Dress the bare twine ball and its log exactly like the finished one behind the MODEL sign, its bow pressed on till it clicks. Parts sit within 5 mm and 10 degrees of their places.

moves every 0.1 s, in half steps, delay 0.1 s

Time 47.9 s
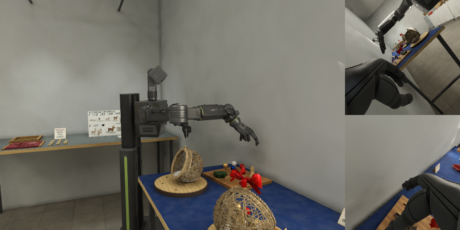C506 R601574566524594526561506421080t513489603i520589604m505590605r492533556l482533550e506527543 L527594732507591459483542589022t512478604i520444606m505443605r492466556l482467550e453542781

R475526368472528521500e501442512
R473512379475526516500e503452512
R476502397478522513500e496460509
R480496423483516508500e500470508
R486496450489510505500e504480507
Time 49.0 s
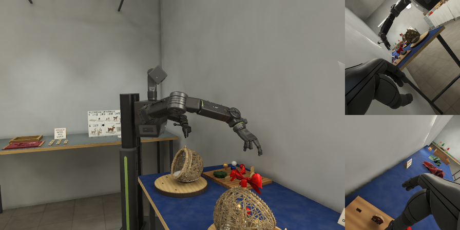C506 R596577540516599504546497411080t513489603i520589604m505590605r492533556l482533550e505517545 L527594732507591459483542589022t512478604i520444606m505443605r492466556l482467550e453542781

R498528500t500510501i500487501m500490500e505528495
R498554500t500511501i500486501m500488500e509542494
R498576499t500513500i500489500m500488500e511556493
R500588500t500512500i500489500m500488500
R500588500t500512500i500489500m500488500
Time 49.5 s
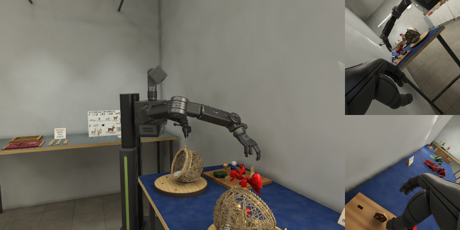C506 R596586540515599504546497411057t513504605i520572606m505575605r492533556l482533550e506522544 L527594732507591459483542589022t512478604i520444606m505443605r492466556l482467550e453542781

R502570501t500513500i500489500m500488500
R500550502t500511500m500488500
R500528502t500509500i500494500m500495500
Rt500503500i500496500m500495500
Rt500503500m500497500
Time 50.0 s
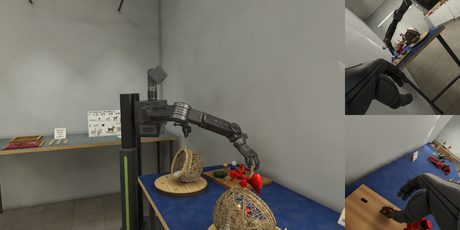C506 R596598540515599504546497411026t513520605i520558606m505560605r492533556l482533550e508529544 L527594732507591459483542589022t512478604i520444606m505443605r492466556l482467550e453542781

Rt500506499i500496499m500495499
Rt500502500i500499500m500499500
hold
R498500499
R500508500i500501500
R500522500
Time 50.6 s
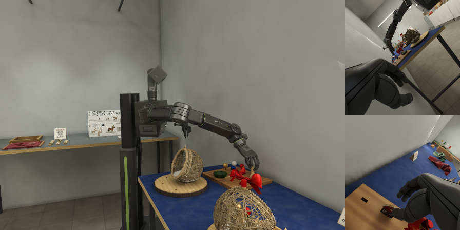C506 R596598540515599504546497411021t513523605i520556606m505557605r492533556l482533550e508530545 L527594732507591459483542589022t512478604i520444606m505443605r492466556l482467550e453542781

R504540501
R504556501
R507560503
R507554503
R504540501
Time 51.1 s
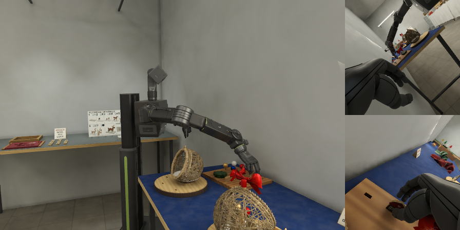C506 R598608540515599504546497411022t513522605i520557605m505557605r492533556l482533550e511535547 L527594732507591459483542589022t512478604i520444606m505443605r492466556l482467550e453542781

R502528501
hold
hold
hold
hold
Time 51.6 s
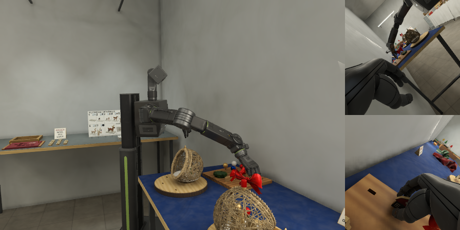C506 R598611541516599504546497411022t513522605i520557605m505557605r492533556l482533550e513537548 L527594732507591459483542589022t512478604i520444606m505443605r492466556l482467550e453542781

Rt500503500i500497500m500497500
Rt500505500i500494500m500495500
Rt500505500m500495500
Rt500505500i500494500m500495500
Rt500505500i500494500m500495500
Rt500505500i500494500m500495500
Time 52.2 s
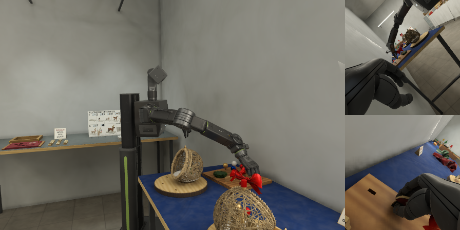C506 R598611541516599504546497411007t513529605i520549606m505550606r492533556l482533550e513537548 L527594732507591459483542589022t512478604i520444606m505443605r492466556l482467550e453542781

Rt500505500i500494500m500494500
Rt500501500i500497500m500494500
Rt500505499i499496499m500498499
Rt501513495i498494497m500496497r500501498l500500499
Rt502521492i498491496m499494496r500500497l500500498
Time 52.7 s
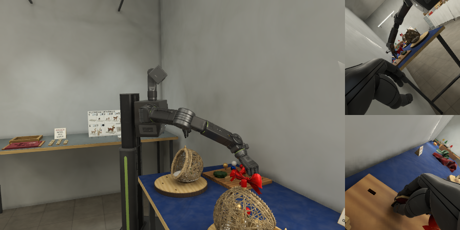C506 R598611541516599504546497411002t513530605i520545606m505546606r492534555l482533550e513537548 L527594732507591459483542589022t512478604i520444606m505443605r492466556l482467550e453542781

Rt502522490i498490495m499492495l501500498
Rt502520491r500500498l501500498
R498496499r500500498l501500498e505492503
R498494499r500500498
R498488499
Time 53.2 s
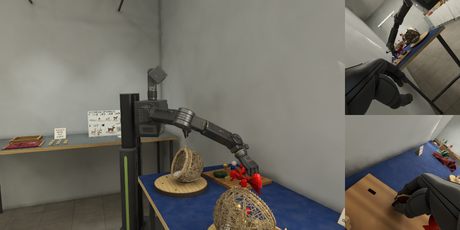C506 R598611541515599504546497411001t513532604i520545605m505546605r492533552l483533547e513536548 L527594732507591459483542589022t512478604i520444606m505443605r492466556l482467550e453541781

R498482500r500500498l500500498
R498474500
R498468500
R498470499r500501498l500501498
R498474500
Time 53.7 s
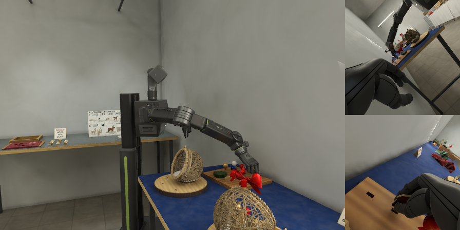C506 R598607541516599504546497411001t513532604i520545605m505546605r492533549l482533545e512534547 L527594732507591459483542589022t512478604i520444606m505443605r492466556l482467550e453541781

R498482500
hold
Rr500501499l500501499
hold
hold
R496488499500498500500
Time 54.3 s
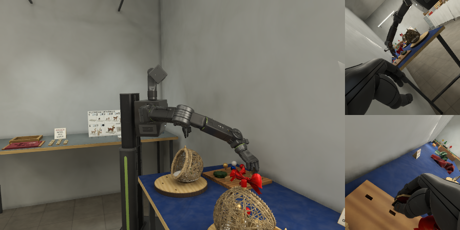C506 R598605541516599504546497411001t513532604i520545605m505546605r492535547l482535543e511533547 L527594732507591459483542589022t512478604i520444606m505443605r492466556l482467550e453541781

R492474500500494498500i497489496r499501499
R484448500499486494500
R471422499495476489500
R459396499494466485500e414458448
R446376498493456479500e387462440
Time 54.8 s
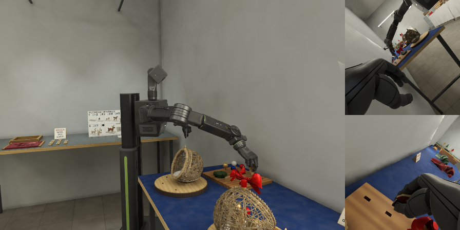C506 R596596541519598504553494415001t513532604i520545606m505546605r491536547l482535542e503528541 L527594732507591459483542589022t512478604i520444606m505443605r492466556l482467550e453541781

R438368498493448477500e369470441
R432364500492440475500
R428366499490436474500
R424370500489432472500
R421376498489430470500
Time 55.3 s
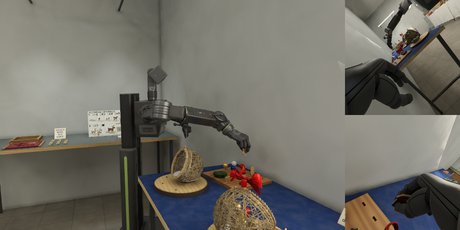C506 R584571540531595508577479440001t513532604i520545606m505546605r491536547l482535542e477526531 L526594732507591459483542589022t512478604i520444606m505443605r492466556l482467550e453542781

R419386498488428468500
R419398497488428468500
R419410497488428466500
R419422497490428465500
R421434494490428465500
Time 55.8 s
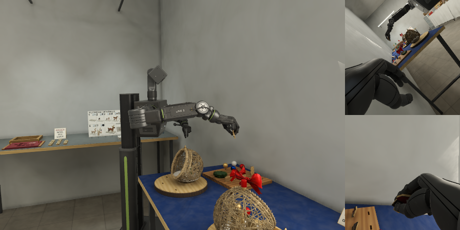C506 R570551540543588519590459483001t513532604i520545606m505546605r491536547l482535542e455536529 L526594732507591459483542589022t512478604i520444606m505443605r492466556l482467550e453542781

R425448495490430467500
R431462496491436469500e469536507
R446474496494446475500
R461486499495460481500
R475492500
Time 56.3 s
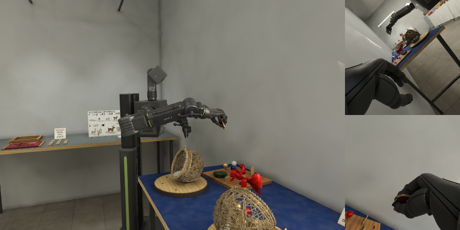C506 R556542540549581533579443523001t513532604i520545606m505546605r491536547l482535542e448542530 L526594732507591459483542589022t512478604i520444606m505443605r492466556l482467550e453542781

R487496499499488494500
hold
hold
hold
hold
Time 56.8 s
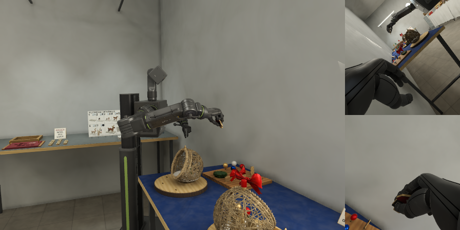C506 R554542540549579536575441529001t513532604i520545606m505546605r491536547l482535542e448542530 L526594732507591459483542589022t512478604i520444606m505443605r492466556l482467550e453542781

B499500499
B491500495
B476501486
B460502477
Rt503519492i497488494 B450502471
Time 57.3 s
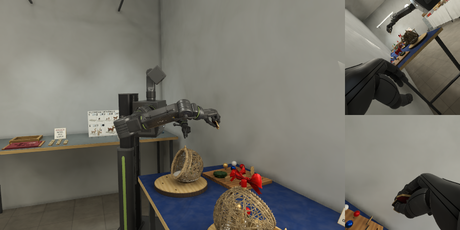C506 R542542538550580534576441527001t513532604i520545606m505546605r491536547l482535542e433543532 L521594731505591459486542590022t512478604i520444606m505443605r492466556l482467550e448542783

B447502470
B452502472
B463502478
B479501488
hold
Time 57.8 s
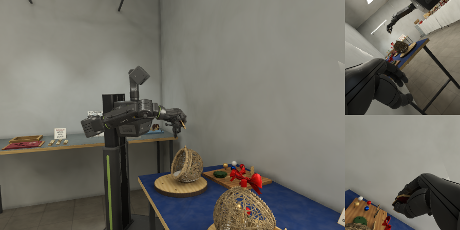C506 R508541536554579529578440520001t513532604i519545605m505546605r491536547l482535542e404542539 L504593730503591458494542591022t512478604i520444606m505443605r492466556l482467550e439542788

hold
hold
hold
hold
hold
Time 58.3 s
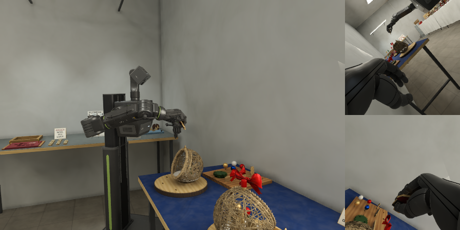C506 R509542536553579529578441520001t513532604i519545605m505546605r491536547l482535542e402542539 L505594730502591458494542591022t512478604i520444606m505443605r492466556l482467550e438542788

hold
hold
R499508496500508502500
R498518492499516506500
R497538486498532511500
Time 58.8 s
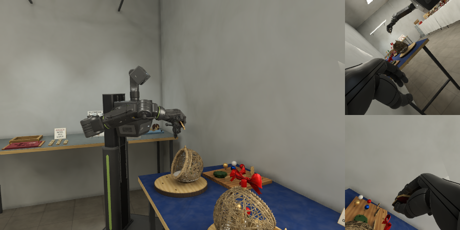C506 R509543535553580528579441517001t513532604i519545605m505546605r491536547l482535542e401543540 L505594730502591458494542591022t512478604i520444606m505443605r492466556l482467550e438542788

R495556479497548513500
R489576472492562510500
R482590469486568503500
R474602475480560492500e435536536
R466608487477546481500e436546542
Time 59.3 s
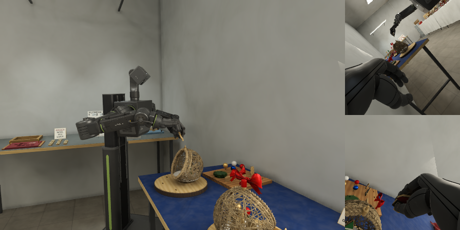C506 R507558529554584502584446489001t513532604i519545605m505546605r491536547l482535542e392547544 L505594730502591458494542591022t512478604i520444606m505443605r492466556l482467550e438542788

R468596503478522478500
R473578515485500481500
R476562522490486486500e470478513
R477556514494484491500t502519492i498489495m500492496e478490511
R475558514497480495500e484554526
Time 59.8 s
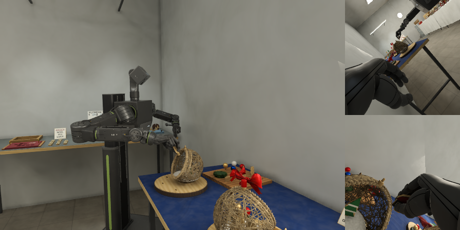C506 R502573530563577492576436490001t513532604i519545605m505546605r491536547l482535542e384550548 L505594730502591458494542591022t512478604i520444606m505443605r492466556l482467550e438542788

R473564525501466498500
R473568543508450500500
R477566559515438505500
R484560561519436510500
R494550553518446514500
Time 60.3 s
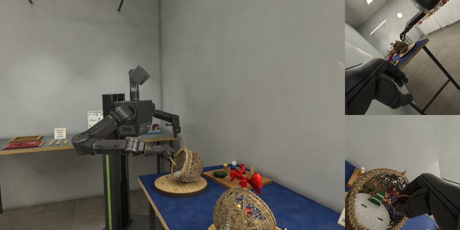C506 R497586537562577511577437507001t512532604i518545605m506546605r491536547l482535542e383567556 L505593730502591458494542591022t512478604i520444606m505443605r492466556l482467550e438542788

R505538540516460515500
R513522528511474510500e527448457
R519512518506486507500e522406444
R517508510503494505500e517408451
R512506505501500504500e513436468
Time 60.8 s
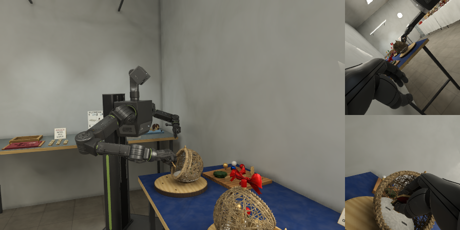C506 R498592544552580531579441520001t512532604i518545605m506546605r491536547l482535542e390560548 L505594730502591458494542591022t512478604i520444606m505443605r492466556l482467550e438542788

Re507470486
hold
hold
hold
R505502503500500502500
R512504505500498502500
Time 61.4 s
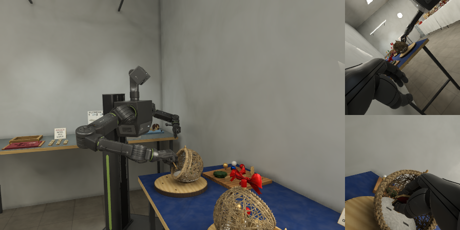C506 R499593544551580531579442519001t512532604i518545605m506546605r491536547l482535542e391557546 L505594730502591458494542591022t512478604i520444606m505443605r492466556l482467550e438542788

R520506508501498506500e524470480
R525508511500498508500e536450471
R527512512497498513500
R526514514495500514500
R524514513495500515500
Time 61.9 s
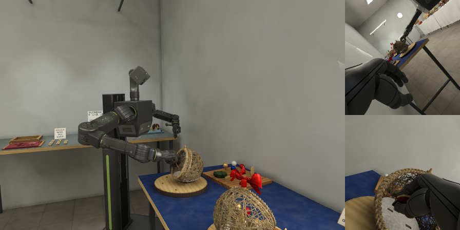C506 R503594546547583531582446521001t512532604i518545605m506546605r491536547l482535542e397549542 L505594730502591458494542591022t512478604i520444606m505443605r492466556l482467550e438542788

R524512513495500515500i499489496
R521512511493500516500
R521510511493500516500
R516510508495500514500
R512506507i498491496m498491495
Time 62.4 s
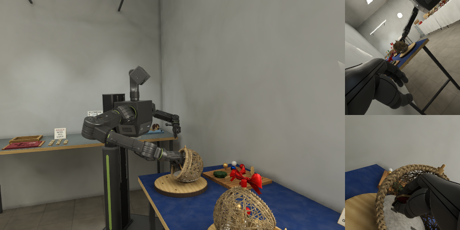C506 R507597548537588528587456522001t512532604i520545606m506546605r491536547l482535542e404543539 L505594730502591458494542591022t512478604i520444606m505443605r492466556l482467550e438542788

R507504504
R503500503499500502500
R500500502m500492496
hold
hold
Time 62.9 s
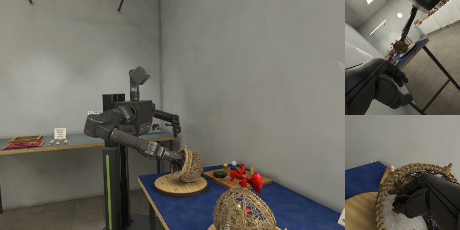C506 R509598549534590527588459523001t512532604i520545606m504546605r491536547l482535542e405542538 L505594730502591458494542591022t512478604i520444606m505443605r492466556l482467550e438542788

hold
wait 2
R500500500500500502500
R500500500499500506500
R502502501498500511500
R504504501497500515500
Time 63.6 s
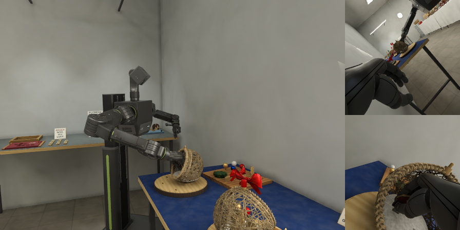C506 R509598549533591527589461523001t512532604i520545606m504546605r491536547l482535542e406541538 L505594730502591458494542591022t512478604i520444606m505443605r492466556l482467550e438542788

R502504501497500513500
R500502500496500511500
R498500500496500507500
R498500500497500507500
R500502502496500511500
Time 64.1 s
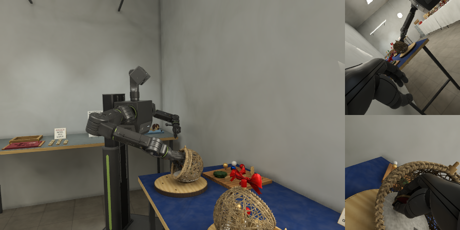C506 R509599549525594525592469524001t512532604i520545606m504546605r491536547l482535542e408540537 L505594730502591458494542591022t512478604i520444606m505443605r492466556l482467550e438542788

R505504503495500515500
R507504503496500517500
R507504503495500515500
R504504501496500511500i497490496
R502504501496500509500e514496499
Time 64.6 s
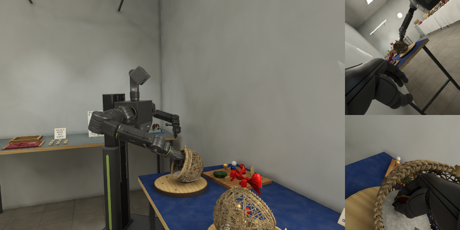C506 R510600549516596522595478524001t512532604i520545606m504546605r491536547l482535542e412538536 L505594730502591458494542591022t512478604i520444606m505443605r492466556l482467550e438542788

hold
hold
R500500500
hold
Ri499489495
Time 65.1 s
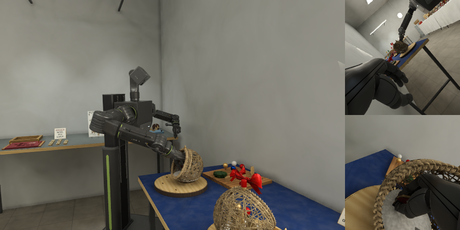C506 R510600549514597521595481525001t512532604i519545606m504546605r491536547l482535542e413537536 L505594730502591458494542591022t512478604i520444606m505443605r492466556l482467550e438543788

hold
hold
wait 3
R500500502
hold
hold
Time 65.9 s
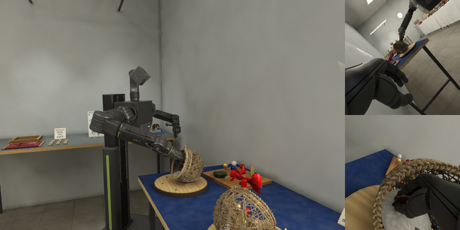C506 R510601549514597521595481525001t512532604i521545605m504546605r491536547l482535542e414537536 L505594730502591458494542591022t512478604i520444606m505443605r492466556l482467550e438543788

hold
Rt501510497i498495498m500496498
Rt500501500i500499500m500499500
Rt500499500i500501500m500501500
R498498500t500499500i500502500m500502500
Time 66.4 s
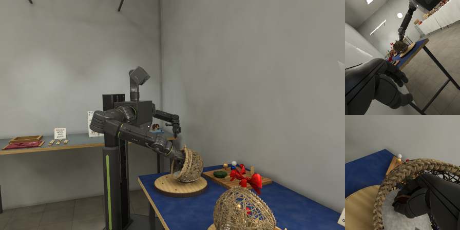C506 R510601549514597521595481525003t512530605i521546606m504546605r491536547l482535542e414537536 L505594730502591458494542591022t512478604i520444606m505443605r492466556l482467550e438543788

Rt500499500i500502500m500503500
Rt500498500i500503500m500503500
Rt500492500i500509500m500508500r500500502l500499503
Rm501507500r500499503
Rt501495500r500498506l500499505
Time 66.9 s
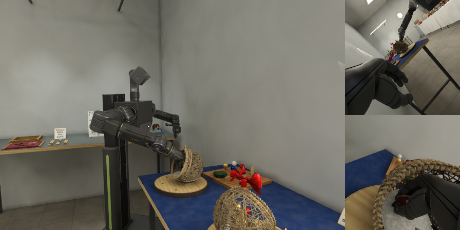C506 R510601549514597521595481525015t512525605i521552606m504553605r491536548l482534544e414537536 L505594730502591458494542591022t512478604i520444606m505443605r492466556l482467550e438543788

Ri499503500r500499503l500499503
Rm500501500
Rm500501500r500500502l501500501
Rl501500501
Rl501500501
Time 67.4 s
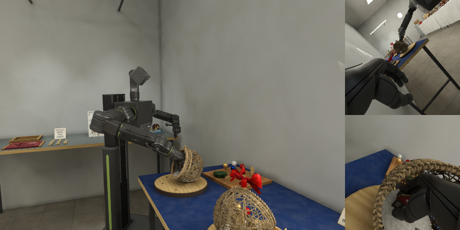C506 R510600549514597521595481525022t513522605i520557606m505556605r491534552l481533548e414537536 L505594730502591458494542591022t512478604i520444606m505443605r492466556l482467550e438543788

Rr500500502l500500501e498506500
Rl500500501
Rl500500501
Rr500500501e500502500
hold
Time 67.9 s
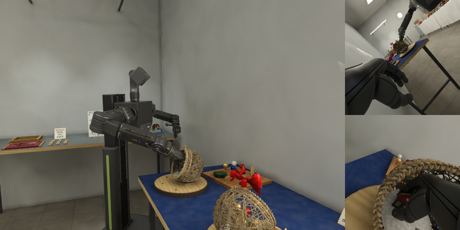C506 R510601549514597521595481525022t513522605i520557606m505557605r491534555l482533549e413538536 L505594730502591458494542591022t512478604i520444606m505443605r492466556l482467550e438543788

hold
hold
hold
hold
hold
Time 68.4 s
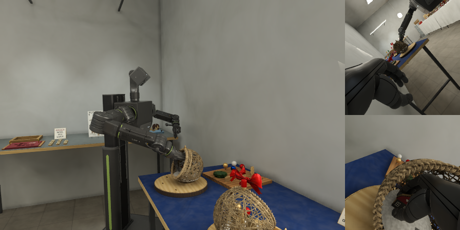C506 R510600549514597521595481525022t513522605i520557606m505557605r491534555l482533550e413538536 L505594730502591458494542591022t512478604i520444606m505443605r492466556l482467550e438543788

hold
hold
hold
hold
hold
